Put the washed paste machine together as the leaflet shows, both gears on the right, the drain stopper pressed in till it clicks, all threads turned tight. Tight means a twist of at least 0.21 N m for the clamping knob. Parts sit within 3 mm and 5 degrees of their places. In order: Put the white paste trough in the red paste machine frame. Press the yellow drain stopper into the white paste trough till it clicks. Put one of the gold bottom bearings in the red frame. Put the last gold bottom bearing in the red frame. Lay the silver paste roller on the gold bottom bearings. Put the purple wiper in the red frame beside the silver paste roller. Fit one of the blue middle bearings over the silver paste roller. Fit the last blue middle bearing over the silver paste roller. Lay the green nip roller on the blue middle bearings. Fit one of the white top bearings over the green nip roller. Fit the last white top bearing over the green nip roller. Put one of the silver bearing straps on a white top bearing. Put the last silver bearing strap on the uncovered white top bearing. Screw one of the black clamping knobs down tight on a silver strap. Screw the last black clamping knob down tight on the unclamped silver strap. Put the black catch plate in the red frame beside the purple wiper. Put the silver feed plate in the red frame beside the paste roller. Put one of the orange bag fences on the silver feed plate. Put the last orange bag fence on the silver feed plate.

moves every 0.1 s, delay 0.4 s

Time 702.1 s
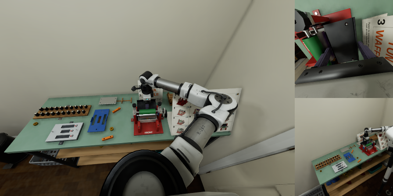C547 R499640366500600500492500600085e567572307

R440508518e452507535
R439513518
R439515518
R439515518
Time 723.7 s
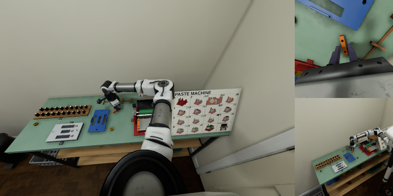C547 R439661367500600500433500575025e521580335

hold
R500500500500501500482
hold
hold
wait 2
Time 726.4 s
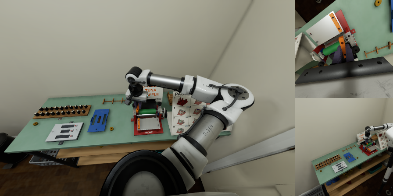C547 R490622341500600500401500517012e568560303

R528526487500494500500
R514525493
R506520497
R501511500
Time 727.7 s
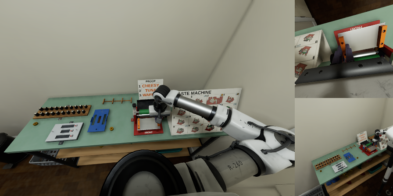C547 R517637328500600499400500493012e586571271

R500505500
R500505500
R500505500
R500505500e501507499
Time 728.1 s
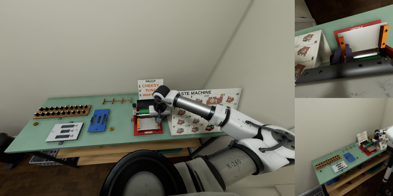C547 R517638328500600498400500493012e586572272

R500505500
R500504500
R500504500
R500505500
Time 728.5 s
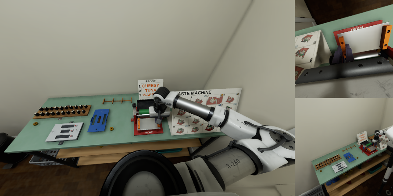C547 R517640328500600498400500493012e586573272

R500504500
hold
hold
R500500500500500500500
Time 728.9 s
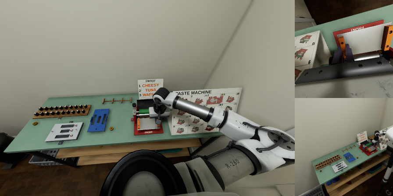C547 R517642328500600498400500493012e586574272

hold
hold
hold
R500500500500500500538
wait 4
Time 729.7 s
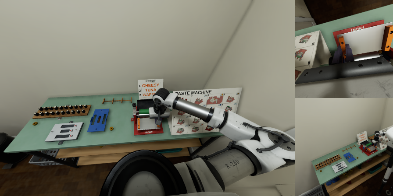C547 R517642328500600498400500493012e586574272

hold
R500496500499500500500
R500484500
R500469499
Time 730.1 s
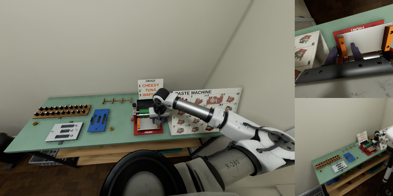C547 R517642328500600498400500493050e586574272

R500453496
R500445494
R500447493
R500456493
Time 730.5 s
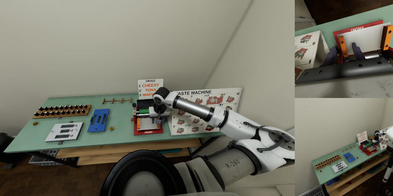C547 R517639328500600498400500493050e586573272

R500467494
R500478496
R500490498
hold
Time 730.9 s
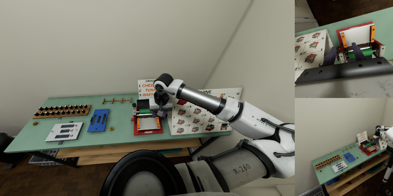C547 R517619326500600498400500493050e586562269

hold
hold
hold
hold
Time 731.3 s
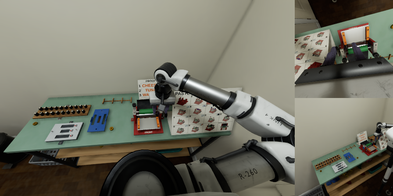C547 R517608324500600498400500493050e585558267

hold
hold
hold
hold
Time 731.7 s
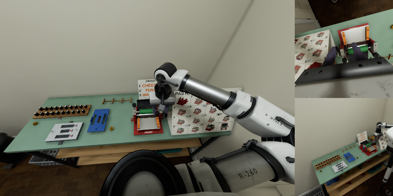C547 R517609324500600498400500493050e585558267

hold
hold
hold
hold
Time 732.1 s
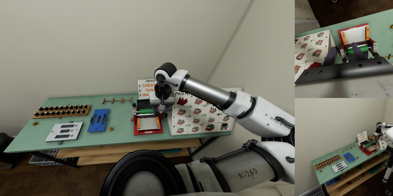C547 R517609324500600498400500493050e585558267

done
